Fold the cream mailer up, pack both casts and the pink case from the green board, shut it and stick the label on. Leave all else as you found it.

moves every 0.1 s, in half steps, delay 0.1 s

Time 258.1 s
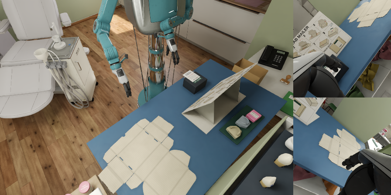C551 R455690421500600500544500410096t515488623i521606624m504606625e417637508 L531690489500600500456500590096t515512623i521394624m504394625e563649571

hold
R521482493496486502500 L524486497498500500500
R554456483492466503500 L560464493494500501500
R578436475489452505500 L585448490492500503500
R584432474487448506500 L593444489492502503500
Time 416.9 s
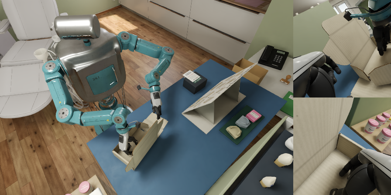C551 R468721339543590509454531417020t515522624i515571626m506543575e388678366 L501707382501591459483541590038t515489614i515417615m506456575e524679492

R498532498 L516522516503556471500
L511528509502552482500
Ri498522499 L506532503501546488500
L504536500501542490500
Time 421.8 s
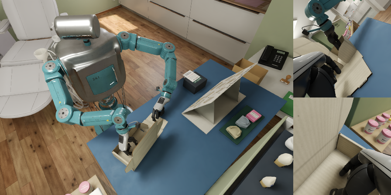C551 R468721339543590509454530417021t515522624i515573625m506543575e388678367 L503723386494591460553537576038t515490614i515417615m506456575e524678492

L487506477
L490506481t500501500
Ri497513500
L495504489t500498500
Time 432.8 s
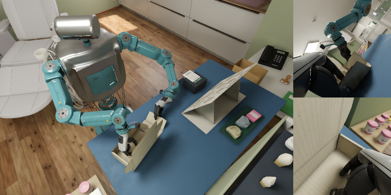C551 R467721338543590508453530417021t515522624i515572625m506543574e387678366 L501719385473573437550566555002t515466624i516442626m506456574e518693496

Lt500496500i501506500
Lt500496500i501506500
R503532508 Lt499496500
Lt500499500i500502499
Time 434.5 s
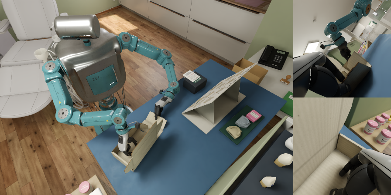C551 R467721338543590508453530417021t515522624i515572625m506543575e387678366 L501718385474573437550566556000t515461624i517449625m506456565e519692496

L490458481521496487500t503473487i505526486m500499498
L487458479522496485500
L485460476524496485500
Ri498508501 L483458472526494483500
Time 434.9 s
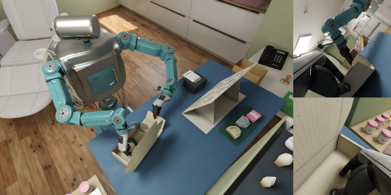C551 R468721338543590509453530417020t515522624i515571625m506543575e387678366 L499711382483584448554552566000t515460624i517449625m506455563e524676490

Ri498509501 L480460470526494483500
Ri498511502 L478462466526494483500
Ri498512502 L477468462526494483500
Ri498513502 L473470459524494483500e478432432
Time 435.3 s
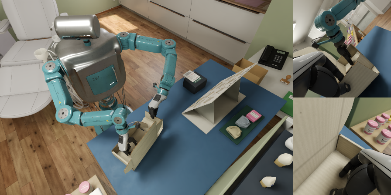C551 R468721338543590508453530417019t515522624i515569625m506543574e387678366 L495704377497594465556530577000t515461624i517450625m506455562e523660478

R503534508i498514502 L471472457520496485500e472442433
L468474453519496488500e466454434
R503536508i498515502 L466480452517496490500t505471487i504523488e459460430
R503536508i498515502 L466484454515498492500
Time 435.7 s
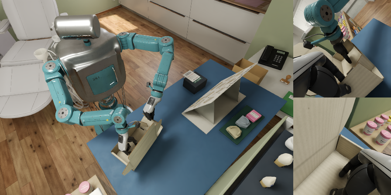C551 R467720338543590508453529417019t515522624i515569625m506543574e387678366 L491700370509598482555510583000t514465624i518451624m506455562e517649465

R503536508i497516502 L474488465508500497500t505469487i505524487
hold
R503536508i497516501
R503536506i497516501
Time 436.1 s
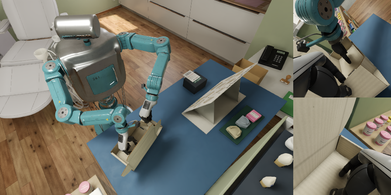C551 R468719338543590508453529417020t515522624i515571626m506543574e388677366 L489699367514598489554501584000t513468625i517452624m506455562e513647460

R500534504 L492498487493504507500
R500534504 L500504502482506514500
R500532504i497515500 L510512517472508521500
L515514524470508522500
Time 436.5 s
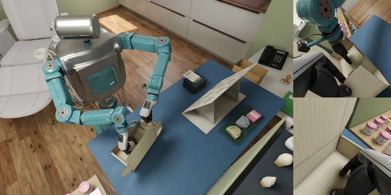C551 R468719338543590509453530417021t515522624i515572626m506543575e388677366 L490700369510598483556509583000t513467625i517452624m506455562e518651466

L517518526474508519500
L515520526474508519500
R496526500i498512501 L517524526474508519500
R496526500i498511501 L519526526472506519500
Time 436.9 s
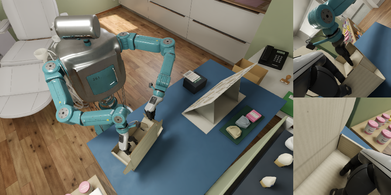C551 R468720339543590510454531417022t515522624i515575625m506543575e388678366 L494703374497594465557530576000t514466625i517453624m506455562e523663479

R496526500 L521530526472506519500
R498526500i498510500 L521534526474506519500
R498526500i498509500 L519534522478506517500
L512524513485504510500t503471487i505524486
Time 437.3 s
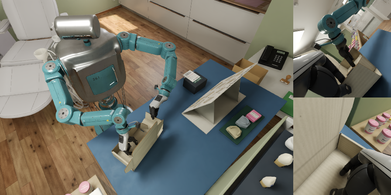C551 R468721339543590510454531417022t515522624i515574626m506543574e388678367 L497709379484584449554551566000t515464625i517452624m506455562e523679490

R498528502i499509501
R498528502i499509501
Ri499509501
R500530504 L502506500
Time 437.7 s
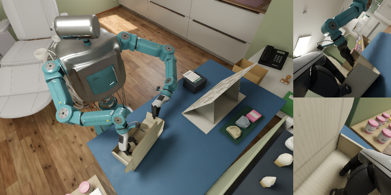C551 R468721338543590509453531417021t515522624i515573625m506543574e387678367 L498710380481581445554556563000t515465625i517452624m506455562e523681491

R500530504i498509501 L509514505498500502500
L514524512
L516528516496500502500
L516526514496500504500
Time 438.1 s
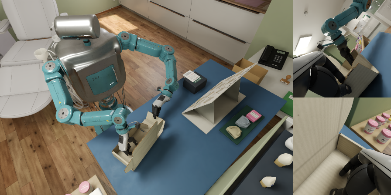C551 R468721338543590509453530417021t515522624i515572625m506543574e387678367 L500713382480580444553557563000t515465625i517453624m506455562e522684494

L511518509498500502500
hold
hold
Lt501472488i504521488
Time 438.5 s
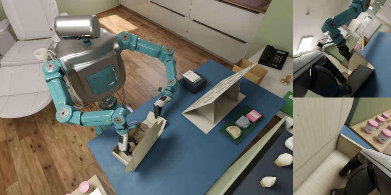C551 R468721338543590509453530417021t515522624i515572625m506543574e387678367 L501716384479579443552559562000t515465625i517453624m506455562e521686495

L502504498t500486495i502511495
Lt500501500i499500500
Li499499500
Lt500501500i499498500
Lt500501500i500498500
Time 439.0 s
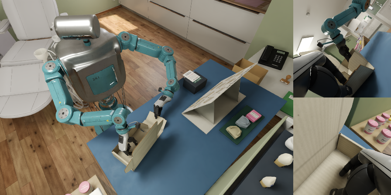C551 R468721338543590509453530417021t515522624i515572625m506543574e388678367 L501716384479579443552559562000t515468625i517452624m506455562e521686495

Lt500502500i500497500
Lt500507499i498486500m500500502
Lt500505499i498485501m500501507
Lt500502499m500501505
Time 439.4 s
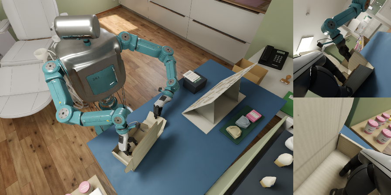C551 R468721338543590509453530417021t515522624i515572625m506543574e387678367 L501716384479579443552559562007t515471625i516444624m506455563e521686495

Lt500499500m500501508
hold
Lm500500505
hold
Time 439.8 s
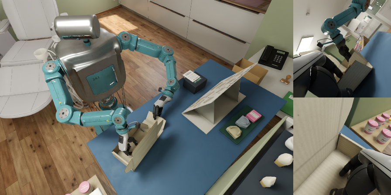C551 R468721338543590509453530417021t515522624i515572625m506543574e387678367 L501716384479579443552559562011t515472624i515435625m507457572e521686495

hold
L507482511e508482513
L511464523502500500500e513468525
L498462516508500497500m500500501e516458514
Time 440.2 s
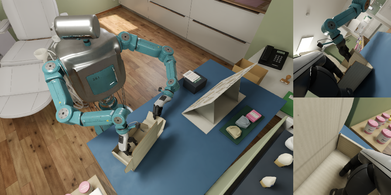C551 R468721338543590509453530417021t515522624i515572625m506543574e388678367 L502713386479579443552558562011t515471624i515435625m507456574e523683498

L477470497516500496500
L453480473525498493500
L439488459531498490500
L441504459529498491500
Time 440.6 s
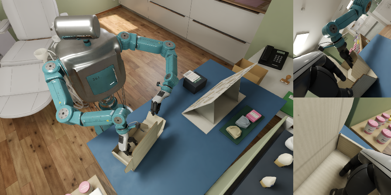C551 R468721338543590509453530417021t515522624i515572625m506543574e388679366 L495708385483587454554548569011t514472624i515435625m507457574e525671490

L453522463523498493500e492456436
L473544473516498496500e491486455
L487556477e488516469
L491552475504500504500t501499500e487530471
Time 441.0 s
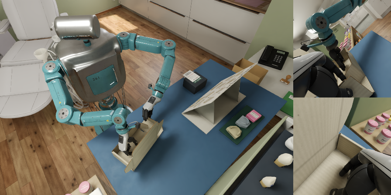C551 R468721338543590509453530417021t515522624i515572625m506543574e388679366 L487713379488594467555534576011t515472624i515435625m507457574e523668480

L490536467505500505500e484526464
L485522457505500505500e483514458
L478522450t500494499i501504499m500500499
R500532502 L470516451t499487497i501509498m500500497
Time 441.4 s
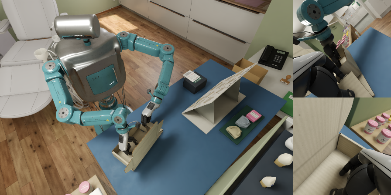C551 R468721338543590509453530417021t515522624i515573625m506543575e388679366 L484718373486594470554533577015t516475625i515434625m507456574e520670471

L462506464t500490498i501507499
L457502479498500502500i500504499m500500497
L456502487t500500501i500499500m500500497
L473502493t500504501m500500497
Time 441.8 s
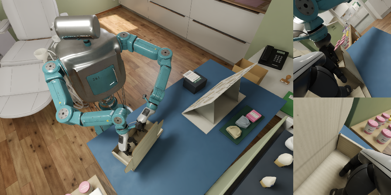C551 R467721338543590509453530417020t515522624i515571625m506543574e387679366 L476719366484594470554534577000t516463623i516442624m507456571e517670465

L490502497m500500497
Li500498501
Ri497511502 Lt500505501i499494502m500500502
Li499493502
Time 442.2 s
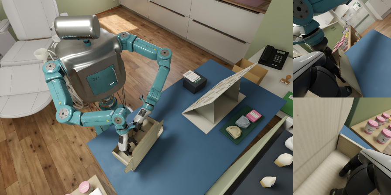C551 R468721338543590509453530417020t515522624i515571625m506543574e387679366 L473719366484594469554534577005t515467624i516439624m507456568e517669465

L510502499i499494501
Ri498512501 L529502503498500496500i499496500m499500502
L548504510495500495500i499498500m499500502
L553504526493500491500i500501500m500500502e519498540
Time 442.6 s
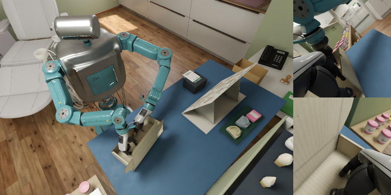C551 R468721338543590509453530417020t515522624i515571626m506543574e387679366 L477719367486594468554534577012t515471624i515432626m506456571e518671468

Ri498513500 L553504538492500487500i500503500m500500502e524490552
L548502545490500485500m500500502e525488557
L544504535490500485500e520494550
L551502502490500487500e507504523
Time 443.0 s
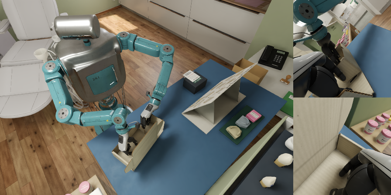C551 R468721338543590509453530417021t515522624i515571625m506543575e387679366 L487719375495592462557534574011t515471625i515435626m506457573e523669479

L557504471490500487500
L555506457493500489500
L539506459495500493500
L508504463498500496500
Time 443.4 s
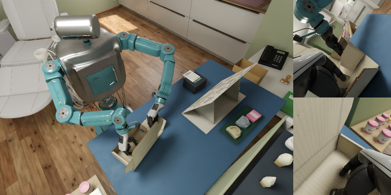C551 R468721338543590509453530417021t515522624i515572625m506543575e387678367 L498720370503590456561534572011t515471625i515435626m506457574e521673476

L480502466
L469502463500500498500
Ri498513501 L471502459
L478502454e479496458
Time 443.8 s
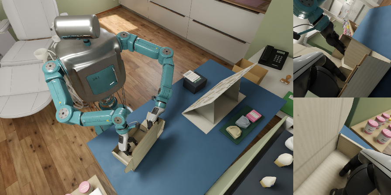C551 R468721338543590509453530417021t515522624i515572625m506543575e387678367 L494720363504589455561533572010t515471625i515435626m506457574e518673469

L488502451e477500456
L500502450e473508457
L509504455e474512465
L507504473i500499500
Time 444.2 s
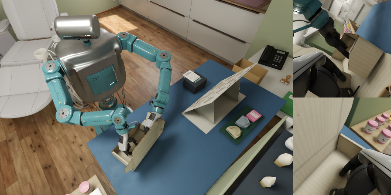C551 R468721338543590509453530417021t515522624i515572625m506543575e387679366 L492719353504589455561533572010t515471625i515436625m506456574e512674460

hold
hold
Ri497513501 L500500520i500498500
L499496544498500500500
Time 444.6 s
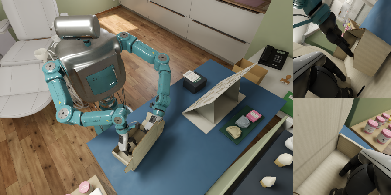C551 R468721338543590509453530417021t515522624i515572625m506543575e387679366 L492719352504589455561533572010t515471625i515436625m506456574e513674460

L507482558500498502500
L517470558505500505500
L527456557507500509500i499500500
L531450559505500509500e527476559
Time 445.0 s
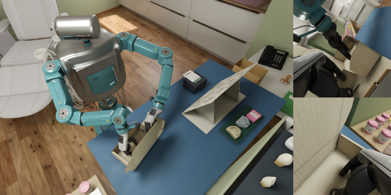C551 R468721338543590509454530417021t515522624i515572625m506543575e387679366 L494714364502590456560534572011t515471625i516434625m506456574e520669472

Ri498513501 L533450559501502512500i500501500e526480563
L529460559498504514500
L525480559488504520500
L521494562481504522500
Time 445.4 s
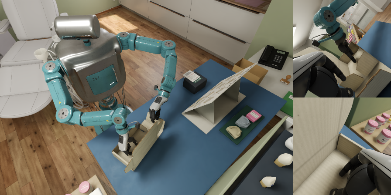C551 R468721338543590509453530417021t515522624i515572625m506543575e387679366 L500704377494589455558540571011t515471625i515435625m506456574e525668487

L519508562475506523500
L517512556475506523500
L512510535482504516500
L505506511
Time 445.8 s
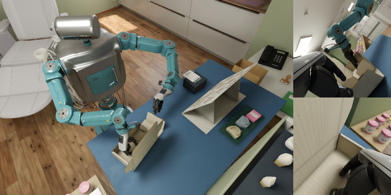C551 R468721338543590509453530417021t515522624i515572625m506543575e387679366 L503705390479578441552560561011t515471625i515435625m506456574e524680502

hold
hold
L496506484515498492500
L489510473526494483500
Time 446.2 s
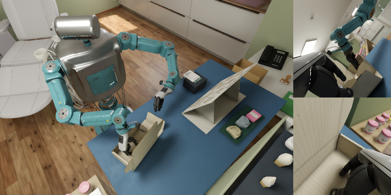C551 R468721338543590509453530417021t515522624i515572625m506543575e387679366 L503705390478577441552561560011t515471625i515435625m506456574e524679501

L486514467528494481500
L491520471524496485500
L497526476515496492500e500474466
L498530480
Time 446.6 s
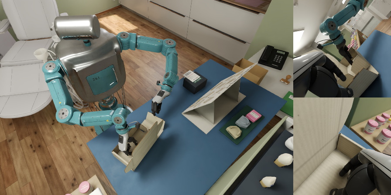C551 R468721338543590509453530417021t515522624i515572625m506543575e387679366 L500708385490589455556542571011t515471625i515435625m506456574e525670492

L498534482
L500534482
L500522486
hold
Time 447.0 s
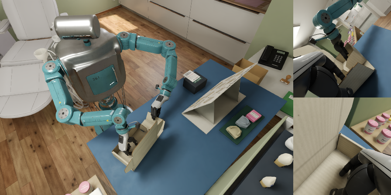C551 R468721338543590509453530417021t515522624i515572625m506543575e387679366 L500714382490589456555541572011t515471625i515435625m506456574e524673489

hold
hold
Lt500495500i500505500
hold
Lt500495500i500505500
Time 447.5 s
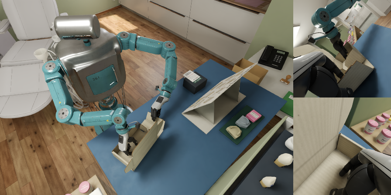C551 R468721338543590509453530417021t515522624i515572625m506543575e387679366 L499715381491589456555541572008t515469625i516437626m506456574e524673489

Lt500495500i501505500
Lt500495500i501505500
Lt500495500i501505500
Lt499495500i500505500
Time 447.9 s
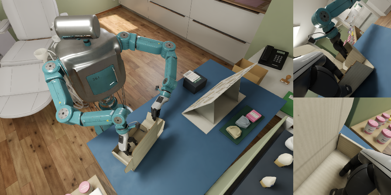C551 R468721338543590509453530417021t515522624i515572625m506543575e387679366 L499715381491589456555541572000t516463625i516443626m506456574e524673489

Lt499495500i500505500
Lt500496498i500505498
Lt502487495i503514494m500500498
Lt503478490i505522489m500500497
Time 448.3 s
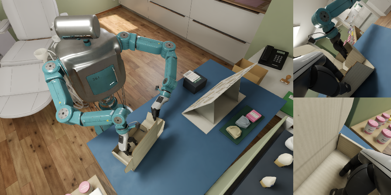C551 R468721338543590509453530417021t515522624i515572625m506543575e387679366 L499715381490589456555541572000t515461625i516446626m506456574e524673489

Lt503475488i505524487m500500497
Lm500500497
L499494494504500498500i505524488m500500497
L495480489509500495500m500500497
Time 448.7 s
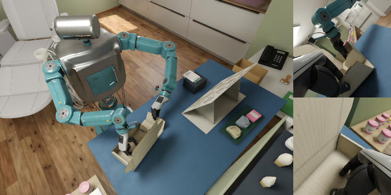C551 R468721338543590509453530417021t515522624i515572625m506543575e387679366 L499714381491590457556541573000t515459624i516447625m506456570e525672488

L490468483513498492500t503477489m500500497
L487466479513496490500
L485466476515496490500t503477490m500500497
L485468474515496490500
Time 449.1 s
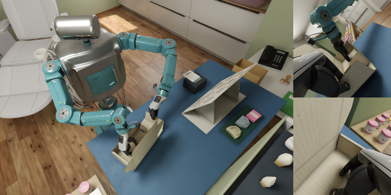C551 R468721338543590509453530417021t515522624i515572625m506543575e387679366 L497708378498594465556530577000t515458623i516447625m506456567e524663482

L485470472515496490500m500500497e487448455
L482472470517498490500
L480474468515498490500
L480480466513496490500m500499498
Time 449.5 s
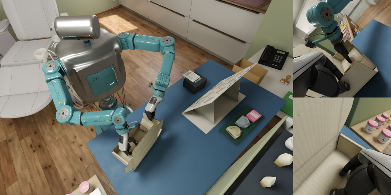C551 R468721338543590509453530417021t515522624i515572625m506543575e387679366 L493702373505597476557517581000t515458624i516447625m506456564e520654471

L478482464513496492500
L478486464511498493500
L483490472507498493500
L492494485
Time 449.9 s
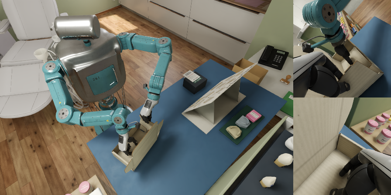C551 R468721338543590509453530417021t515522624i515572625m506543575e387679366 L489699367511598484555507583000t515458624i516447625m506455562e515649462

L499498494502500500500
L502498496
hold
hold
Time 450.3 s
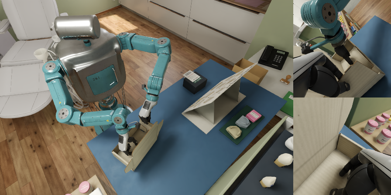C551 R468721338543590509453530417021t515522624i515572625m506543575e387679366 L488699366512598485555506583000t515458624i516447625m506455562e514649461

hold
L511504509494500503500
L519510522491502507500
L523514527489502507500
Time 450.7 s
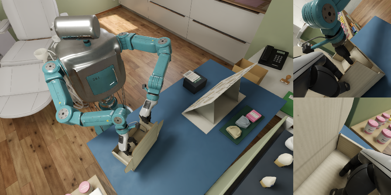C551 R468721338543590509453530417021t515522624i515572625m506543575e387679366 L490700368510598482556510582000t515458624i516447625m506455562e517650465

L523518525489502507500
L523520525489504509500
L523520523489504509500e519524542
L514516514
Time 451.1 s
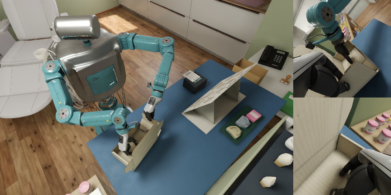C551 R468721338543590509453530417021t515522624i515572625m506543575e387679366 L494703374503596473556520580000t515458624i516447625m506455562e522656474

hold
hold
hold
hold
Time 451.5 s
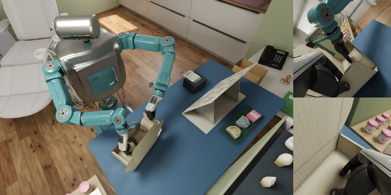C551 R468721338543590509453530417021t515522624i515572625m506543575e387679367 L494704375503596472556521580000t515458624i516447625m506455562e522656475

hold
L502504498t502488496i502513495
Lt501500500i500501500
Lt500501500i500499500
Lt500501500i500499500
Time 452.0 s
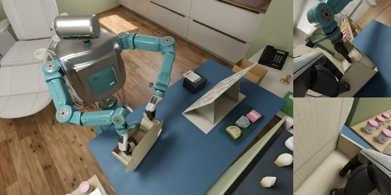C551 R468721338543590509453530417021t515522624i515572625m506543575e387679367 L494704375503596472557521580000t515459624i516445626m506455562e522656475

Lt500502499i500498499
Lt500502499i500498499
Lt500509500i499491499m500501504
L504502496t500514501i499486500
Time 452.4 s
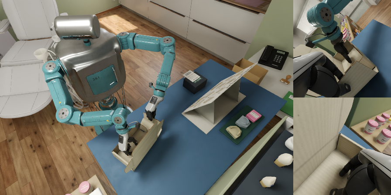C551 R468721338543590509453530417021t515522624i515572625m506543575e387679367 L494704375503596472557521580000t515462623i516443625m506455562e522656475

Lt500518501i499483501m500501508
Lt500518500i499484500m500500505
Lm500500503
Lm500500504
